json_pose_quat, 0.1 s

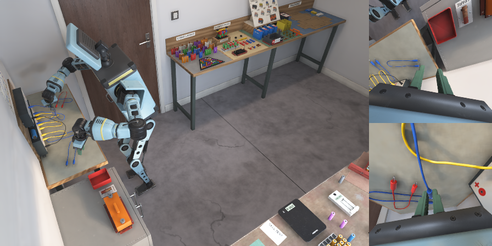R 495 -451 42, 11 -55 -83, 98 19 0, 12. L 417 376 233, 20 -16 -97, 61 79 0, 30. Base. Camera 435 1616 1432, -37 -63 -68, -85 52 -2
{"right": {"position": [0.495, -0.451, 0.042], "rotation": [0.228, 0.609, 0.736, -0.188], "gripper": 0.012}, "left": {"position": [0.417, 0.376, 0.233], "rotation": [0.124, 0.319, 0.939, -0.044], "gripper": 0.030}, "base": [0.000, 0.000, 0.000]}

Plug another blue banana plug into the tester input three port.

{"right": {"position": [0.499, -0.438, 0.094], "rotation": [0.234, 0.585, 0.755, -0.181], "gripper": 0.000}, "left": {"position": [0.417, 0.377, 0.233]}}
